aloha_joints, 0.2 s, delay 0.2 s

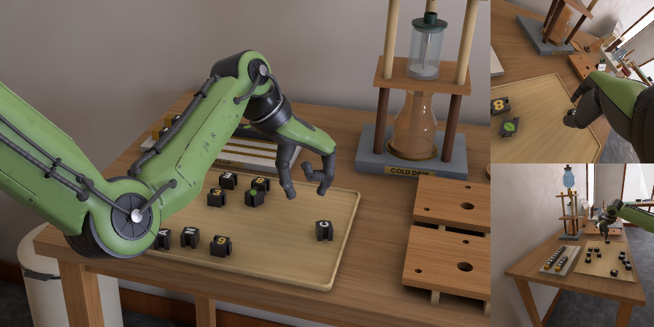R joints 22 30 90 -89 42, 546 -434 69, -7 -6 -100, 66 -75 0, 20, tips 15 23 124, 15 71 125, 6 43 74, -10 40 66. Torso joints 682. Base. Camera -245 -778 596, 76 44 -49, 50 -87 0
[0.380, 0.523, 1.574, -1.551, 0.726, 0.21, 0.015, 0.023, 0.124, 0.015, 0.071, 0.125, 0.006, 0.043, 0.074, -0.010, 0.040, 0.066, 0.682, 0.000, 0.000, 0.000]

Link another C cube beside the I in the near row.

[0.355, 0.577, 1.492, -1.520, 0.860, 0.21, 0.015, 0.022, 0.124, 0.015, 0.071, 0.125, 0.006, 0.043, 0.073, -0.010, 0.040, 0.066, 0.682, 0.000, 0.000, 0.000]
